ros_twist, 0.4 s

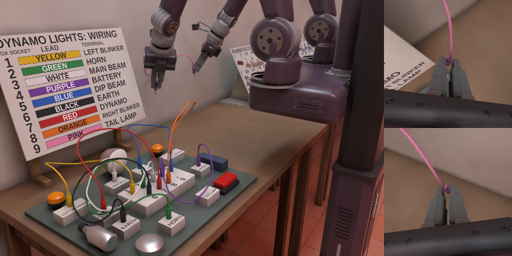R 522 -129 225, 49 19 -85, 53 -84 11, 11. L 462 183 224, 41 -24 -88, -67 -73 -11, 11. Base. Camera -286 1004 468, 56 -76 -34, -81 -59 0

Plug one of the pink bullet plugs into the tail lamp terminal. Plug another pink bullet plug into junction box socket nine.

right_twist: {linear: {x: -0.024, y: 0.188, z: 0.060}, angular: {x: 0.26, y: 0.03, z: 0.99}}
right_gripper: {position: 0.000}
left_twist: {linear: {x: -0.027, y: 0.074, z: 0.053}, angular: {x: -0.34, y: 0.00, z: -0.64}}
left_gripper: {position: 0.000}
cmd_vel: {linear: {x: 0.000, y: 0.000}, angular: {z: 0.000}}
